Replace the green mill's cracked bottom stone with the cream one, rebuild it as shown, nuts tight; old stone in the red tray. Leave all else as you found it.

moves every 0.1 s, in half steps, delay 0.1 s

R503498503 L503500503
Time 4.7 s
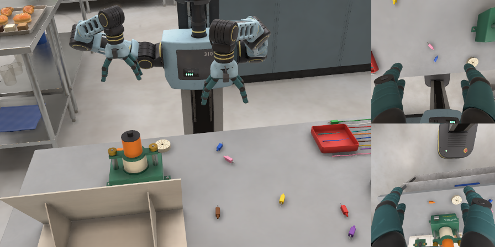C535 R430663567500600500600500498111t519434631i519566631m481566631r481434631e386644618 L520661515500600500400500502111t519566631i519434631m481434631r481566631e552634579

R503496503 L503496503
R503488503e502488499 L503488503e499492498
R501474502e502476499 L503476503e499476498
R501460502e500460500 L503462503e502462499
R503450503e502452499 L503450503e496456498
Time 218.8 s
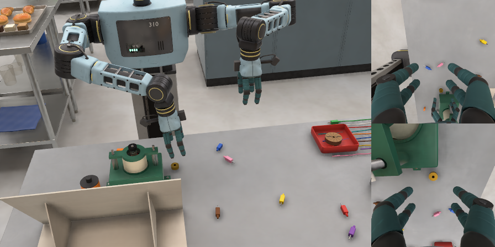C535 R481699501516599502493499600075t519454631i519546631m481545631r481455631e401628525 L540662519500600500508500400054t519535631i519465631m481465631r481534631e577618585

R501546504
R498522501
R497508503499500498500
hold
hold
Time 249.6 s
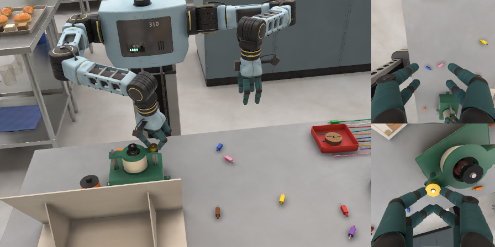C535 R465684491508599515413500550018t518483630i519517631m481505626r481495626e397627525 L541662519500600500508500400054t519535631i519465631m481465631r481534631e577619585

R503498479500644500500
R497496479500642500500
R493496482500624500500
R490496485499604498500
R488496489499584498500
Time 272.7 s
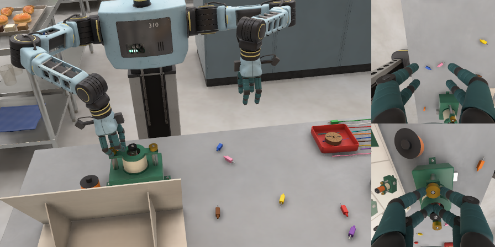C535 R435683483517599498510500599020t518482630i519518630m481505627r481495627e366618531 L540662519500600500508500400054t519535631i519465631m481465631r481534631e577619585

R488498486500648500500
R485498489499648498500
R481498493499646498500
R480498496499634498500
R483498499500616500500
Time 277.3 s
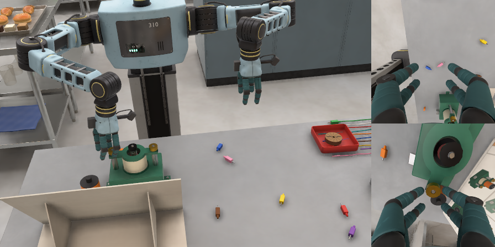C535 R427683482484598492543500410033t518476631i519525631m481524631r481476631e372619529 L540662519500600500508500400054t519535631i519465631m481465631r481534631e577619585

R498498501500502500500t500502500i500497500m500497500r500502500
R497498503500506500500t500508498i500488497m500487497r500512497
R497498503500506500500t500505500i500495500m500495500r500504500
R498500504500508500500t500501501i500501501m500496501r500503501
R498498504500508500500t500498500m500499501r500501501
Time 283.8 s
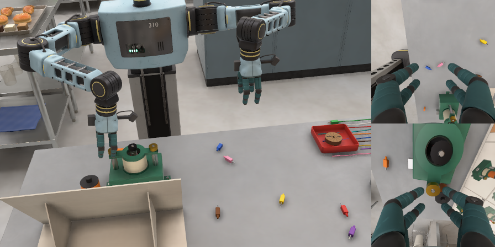C535 R427683482484598494533500406033t518476631i519525631m481524631r481475631e373620528 L540662519500600500508500400054t519535631i519465631m481465631r481534631e577619585

R498502501500486500500
R498500501
hold
Rt500505500i500494500m500494500r500505500
R497500503500502500500t500511500i500488500m500488500r500511500
R497500503500504500500t500511500i500488500r500511500
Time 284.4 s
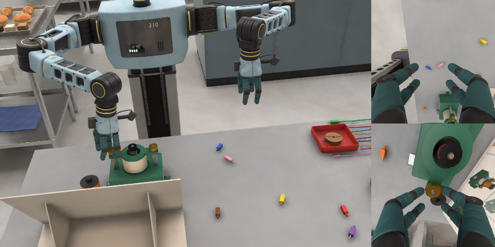C535 R427683482484598492543500410030t518477631i519524631m481523631r481476631e372620529 L540662519500600500508500400054t519535631i519465631m481465631r481534631e577619585

R497500503500506500500t500503499i500494498m500494498r500506498
R498500501500508500500t500512494i500478489m500483491r500517491
R498500501500508500500t500522488i500465479m500472481r500528482
R498500504500510500500t500524488i500463478m500473482r500527483
R497498505500514500500t501527487i500462477m500476484r500523485
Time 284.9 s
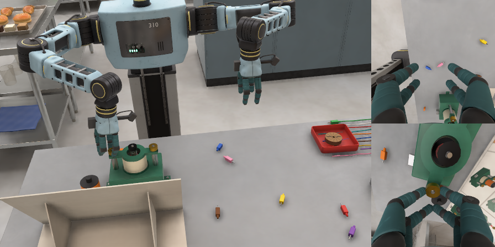C535 R427683482484598493539500408020t518481630i519518630m481505625r481494625e372621528 L540662519500600500508500400054t519535631i519465631m481465631r481534631e577619585

R497498505500522500500m500477485
R496498508500540500500
R496498511499564498500
R497498515499596498500
R500498518500620500500
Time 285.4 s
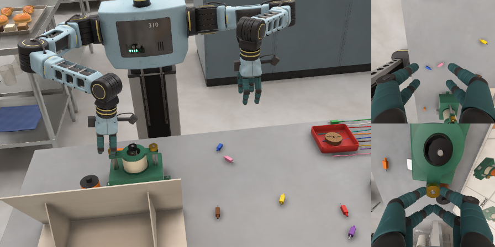C535 R426683483483598498510500401019t519482630i519518630m481504626r481494626e373621528 L540662519500600500508500400054t519535631i519465631m481465631r481534631e577619585

R504498520500636500500e515500496
R508498519500640500500
R511498517500642500500
R513498515500644500500
R515498511500644500500
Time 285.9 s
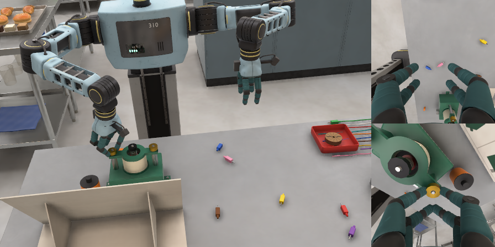C535 R428684487488598513428500431019t519482630i519518630m481504626r481494626e375621528 L540662519500600500508500400054t519535631i519465631m481465631r481534631e577619585

R516498507500644500500
R518498503499642498500
R517498499499642498500e480494507
R516498494500642500500
R513498491500644500500
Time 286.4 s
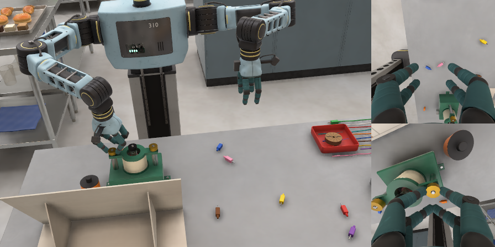C535 R432684488507599516409500541019t519482630i519518630m481504626r481494626e370622529 L540662519500600500508500400054t519535631i519465631m481465631r481534631e577620585

R511498488500644500500
R507498486499640498500
R505498488499622498500
R501498489500602500500
R501498492500582500500
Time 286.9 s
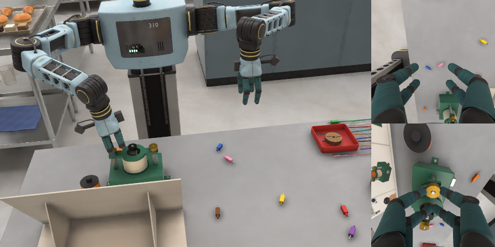C535 R435684484517599502487500599019t519482630i519518630m481504626r481494626e366620531 L540662519500600500508500400054t519535631i519465631m481465631r481534631e577620585

R499498493500572500500t499525488i501462477
R498498494500566500500i501462477
R496498495499564498500i501462477e503484500
R496498495499564498500i501462477
R495498494500564500500i501462477
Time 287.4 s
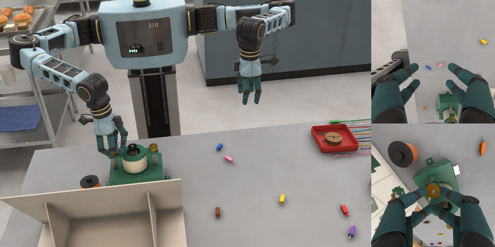C535 R435684482516599494535500594019t518482630i519518630m481504626r481494626e365618531 L540662519500600500508500400054t519535631i519465631m481465631r481534631e577619585

R493498495500564500500i501462477
R493498495500562500500i501462477
R493498495500562500500i501462477
R492498496500564500500i501462477
R492498496500564500500i501462477
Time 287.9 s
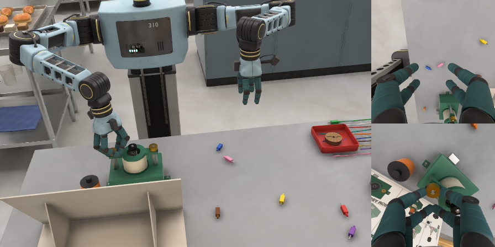C535 R434684480512598487574500567019t517482630i519518630m481504626r481494626e366616532 L540662519500600500508500400054t519535631i519465631m481465631r481534631e577619585

R492498499500564500500
R492498499500564500500
R490498501500564500500
R490498501500564500500
R490498501500562500500
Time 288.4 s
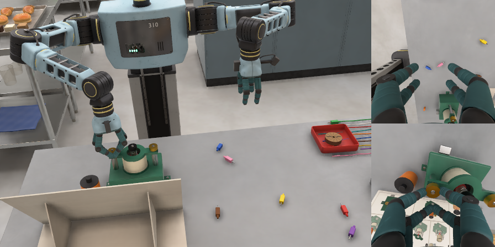C535 R432684480504599483598500521019t517482630i519518630m481504626r481494626e368614531 L540662519500600500508500400054t519535631i519465631m481465631r481534631e577619585

R493498501500552500500
R500500503500490500500
hold
hold
hold
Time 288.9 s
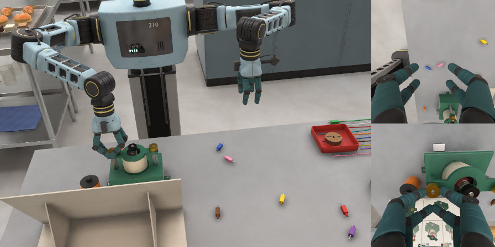C535 R431684479502599483599500510019t517482630i519518630m481504626r481494626e368614531 L540662519500600500508500400054t519535631i519465631m481465631r481534631e577619585

hold
Rt501519492i500472486m500483490r500517490
R497498503t500506498i500491497m500495497r500505497
Rt500499500i500501500m500501500r500499500
R498494504t500497500i500503500m500503500r500497500
R500476503t500495500i500505500m500506501r500494501
R496458501500496500500t501481501i500518500m500524504r500477504
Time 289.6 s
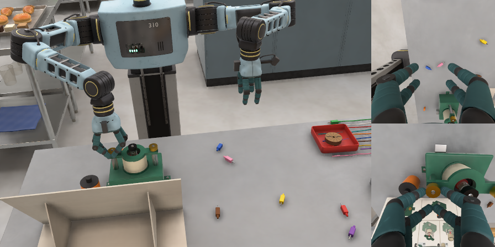C535 R431683480502599483599500512025t517479630i519521631m481507626r481491626e368614531 L540662519500600500508500400054t519535631i519465631m481465631r481534631e577619585

R479454491504470502500t501480500i500518500m500528504r500474504
R459464480508438504500t501488500m500524503r500478503
R440486470514408507500i500506500m500514501r500487501
R429508463515390508500r500493501
R425536461515380511500m500504500
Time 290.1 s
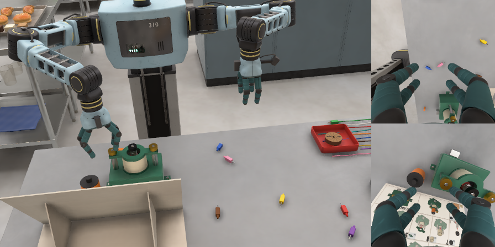C535 R423677475505600492583500556061t518461631i519539631m481537631r481463631e365614532 L540662519500600500508500400054t519535631i519465631m481465631r481534631e577619585

R428556464512384514500r500498500
R445566473508410512500
R466564484503442510500r500499500
R483548496500472506500
R493528501
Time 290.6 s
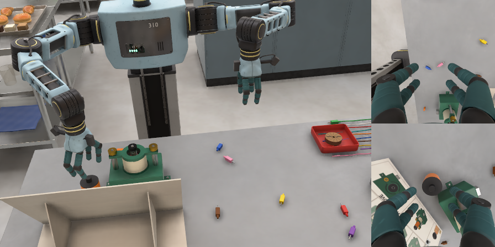C535 R412689470500600500536499593061t518461631i519539631m481539631r481461631e367622530 L540662519500600500508500400054t519535631i519465631m481465631r481534631e577619585

hold
R498502501500500500500
hold
hold
hold
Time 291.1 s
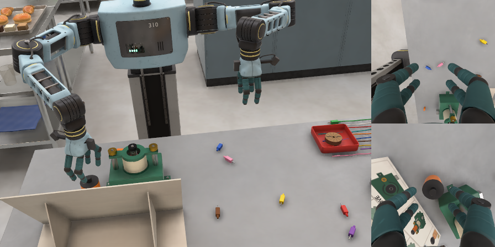C535 R412691469500600500534500594061t518461631i519539631m481539631r481461631e367622530 L540662519500600500508500400054t519535631i519465631m481465631r481534631e577619585

R498512501
R498526501499498498500
R500548503
R500560503e510524494
R498568501e512524492
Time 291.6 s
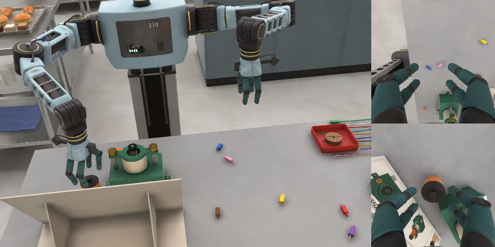C535 R412698469500600500534500594061t518461631i519539631m481539631r481461631e367625530 L540662519500600500508500400054t519535631i519465631m481465631r481534631e577619585

R498566501
R500552503
R500532503
R497516503
R497506503
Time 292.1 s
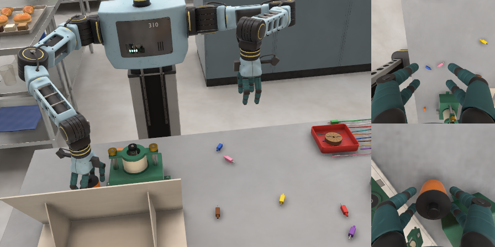C535 R412708469500600500534500594061t518461631i519539631m481539631r481461631e369629529 L540662519500600500508500400054t519535631i519465631m481465631r481534631e577619585

hold
hold
Rt500506500i500494500m500494500r500506500
Rt500512500i500488500m500488500r500512500
Rt500512500i500488500m500488500r500512500
hold
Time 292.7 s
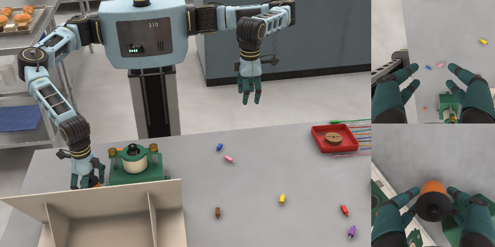C535 R412708469500600500534500594046t518469631i519532631m481532631r481468631e369630529 L540662519500600500508500400054t519535631i519465631m481465631r481534631e577619585

Rt500506499i500489498m500489498r500511498
Rt500517495i500473491m500473491r500526491
Rt500526490i500460482m500460482r500539482
Rt500526490i500461482m500460482r500539482
R500496503m500461482
R500484503i500461481
R500466503t499524491
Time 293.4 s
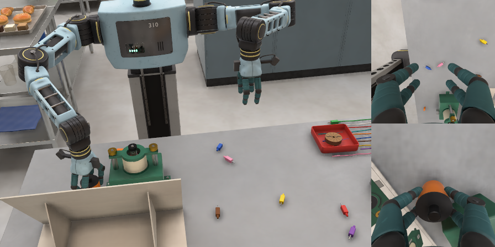C535 R412708469500600500534500594038t519474630i519528631m481528631r481473631e369630529 L540662519500600500508500400054t519535631i519465631m481465631r481534631e577619585

R500434503
R504404505500498500500
R512380508500496500500
R522370513500492500500
R535370520501486502500
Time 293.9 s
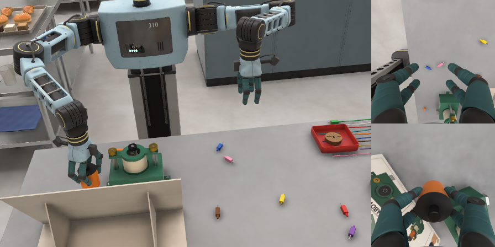C535 R413691470500600499532500595038t519474630i519528631m481528631r481473631e367621531 L540662519500600500508500400054t519535631i519465631m481465631r481534631e577619585

R549376527501482502500
R569392535501474502500
R589410543501468502500
R606438551500462500500
R613466556502458499500
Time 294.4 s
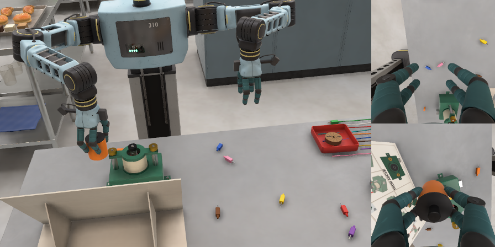C535 R425669475500600499518501598038t519474630i519528631m481528631r481473631e371612530 L540662519500600500508500400054t519535631i519465631m481465631r481534631e577619585

R604490551502462499500e561488488
R584506544502468499500
R553508528500480500500
R526506518
R506502508
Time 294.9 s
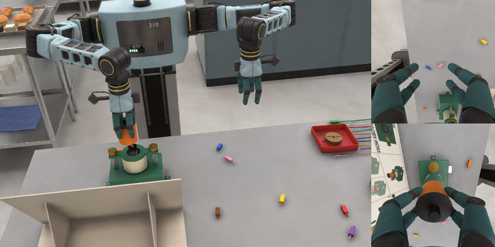C535 R446666485499600500492500600038t519474630i519528631m481528631r481473631e383610528 L541662519500600500508500400054t519535631i519465631m481465631r481534631e577619585

hold
hold
hold
R498514501
R497532503
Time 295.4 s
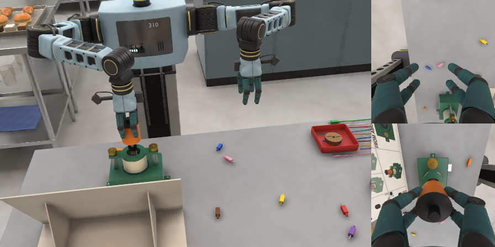C535 R447666485500600500491500600038t519474630i519528631m481528631r481473631e383610528 L540662519500600500508500400054t519535631i519465631m481465631r481534631e577619585

R497548503
R496552501
R497544503
R498530501
R497516503
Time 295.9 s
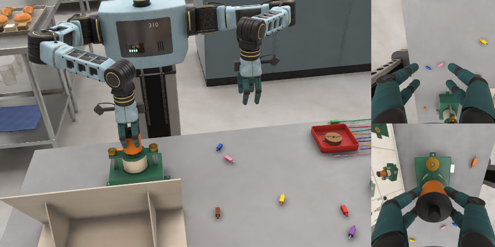C535 R447676485500600500491500600038t519474630i519528631m481528631r481473631e382614527 L540662519500600500508500400054t519535631i519465631m481465631r481534631e577619585

hold
hold
hold
R498506501t499528489i501456476m501456476r501543477
R498512501t499532485i501452470m501451470r501547471
R498518501500498500500i501451469m501451469r501548470
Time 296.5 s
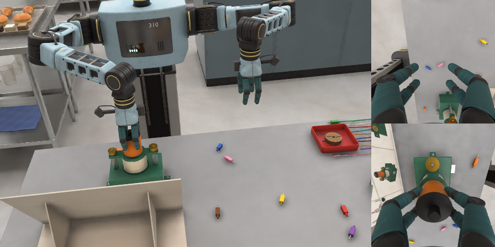C535 R447678485500600500491500600037t519474630i519528631m481528631r481473631e382615527 L540662519500600500508500400054t519535631i519465631m481465631r481534631e577619585

R500522503t499533485i501451469m501451469r501548470
Ri501451469m501451469r501548470
hold
R498512501
R498504501
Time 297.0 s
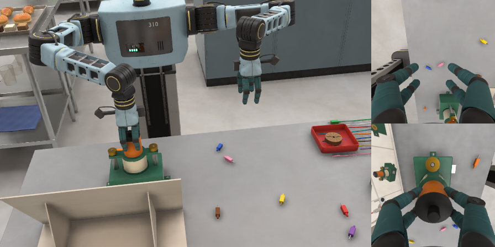C535 R447678485500600499491500600037t519474630i519527630m481527630r481473630e383615527 L540662520500600500508500400054t519535631i519465631m481465631r481534631e577619585

R498498501
R498494501500500500500
hold
hold
hold
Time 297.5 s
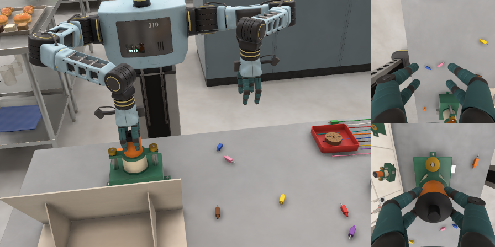C535 R447678485500600500491500600037t519474630i519527631m481527630r481473630e382615527 L540662519500600500508500400054t519535631i519465631m481465631r481534631e577619585

Rt500518494i500471489m500472489r500528489
Rt500501500i500501500m500501500r500501500
R500494503t500498500i500502500m500502500r500498500
Rt500496500i500503500m500503500r500496500
Rt499490500i500509500m500509500r500490500
Rt499484501i500514500m500515500r500484500
Rt499488501m500511500r500488500
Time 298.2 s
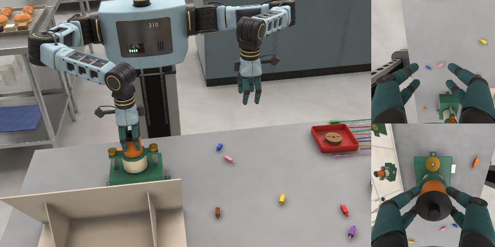C535 R447677485500600500491500600053t519465630i519535631m481535631r481466631e382615527 L540662519500600500508500400054t519535631i519465631m481465631r481534631e577619585

Rt500494500i500506500m500505500r500494500
Rt500499500i500501500
hold
hold
R497498503
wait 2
R497492503
R497480503
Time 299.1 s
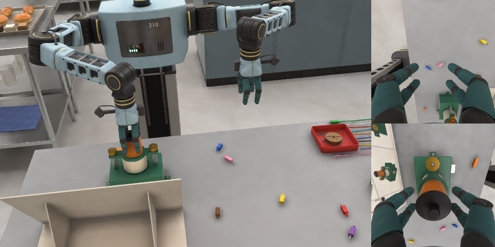C535 R447677485500600500491500600070t519456631i519543631m481543631r481457631e382615527 L540662519500600500508500400054t519535631i519465631m481465631r481534631e577619585

R498462501
R498446501
R488430508
R469418519
R442422534
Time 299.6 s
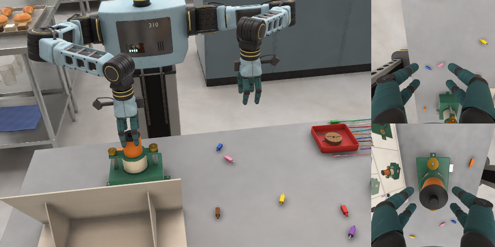C535 R446667486500600500490500600070t519456631i519543631m481543631r481457631e380610528 L541662519500600500508500400054t519535631i519465631m481465631r481534631e577619585

R415432546
R398450555
R388464563
R385476566
R384484564e397502567
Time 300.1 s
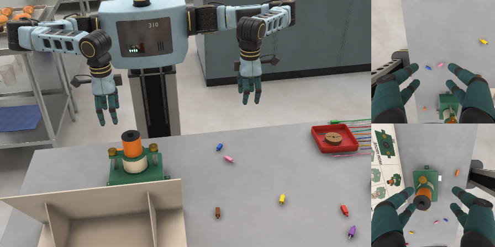C535 R427655496500600499490501600070t519457631i519543631m481543631r481457631e359606538 L540662519500600500508500400054t519535631i519465631m481465631r481534631e577619585

R391490561e409508566
R406494553
R431498540
R460500524
hold
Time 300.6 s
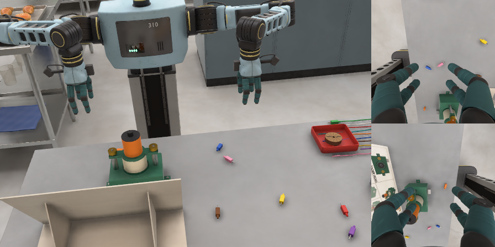C535 R407653507500600499491501600070t519457631i519543631m481543631r481457631e343609550 L540662519500600500508500400054t519535631i519465631m481465631r481534631e577619585

hold
hold
hold
R497498503
hold
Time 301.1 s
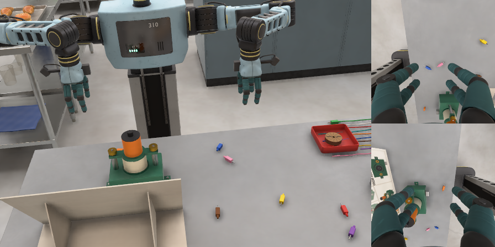C535 R406653508500600500491500600070t519457631i519543631m481543631r481457631e343609550 L540662519500600500508500400054t519535631i519465631m481465631r481534631e577619585

hold
hold
R500500503
hold
hold
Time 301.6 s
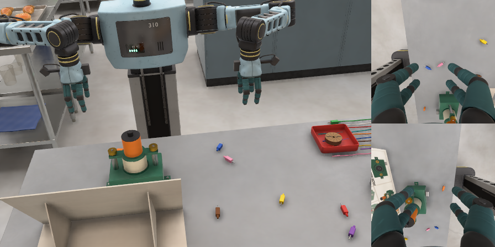C535 R406653508500600500491500600070t519457631i519543631m481543631r481457631e343609550 L540662519500600500508500400054t519535631i519465631m481465631r481534631e577619585

hold
hold
hold
hold
hold
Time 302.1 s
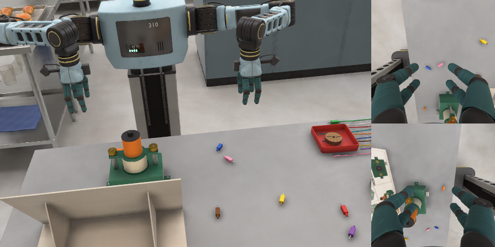C535 R406653508500600500491500600070t519457631i519543631m481543631r481457631e343609550 L540662519500600500508500400054t519535631i519465631m481465631r481534631e577619585

done
